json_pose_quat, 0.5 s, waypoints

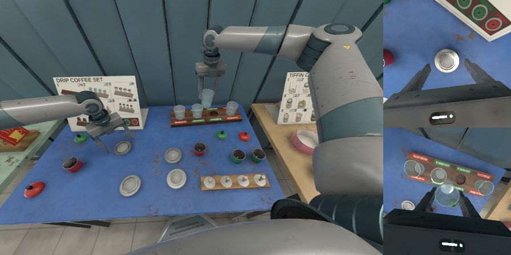R 676 -229 193, -1 0 -100, 0 -100 0, 67. L 573 258 48, 0 0 -100, 50 -86 0, 108. Base. Head -13 49. Camera 132 -17 596, 64 -15 -75, -22 -97 0
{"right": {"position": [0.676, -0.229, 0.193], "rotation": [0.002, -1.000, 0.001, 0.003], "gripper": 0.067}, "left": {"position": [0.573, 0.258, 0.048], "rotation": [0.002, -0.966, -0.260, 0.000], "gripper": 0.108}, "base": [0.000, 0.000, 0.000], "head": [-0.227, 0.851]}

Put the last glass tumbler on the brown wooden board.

{"right": {"position": [0.696, -0.297, 0.130], "rotation": [-0.001, -1.000, 0.001, 0.001], "gripper": 0.059}, "left": {"position": [0.572, 0.258, 0.048]}}
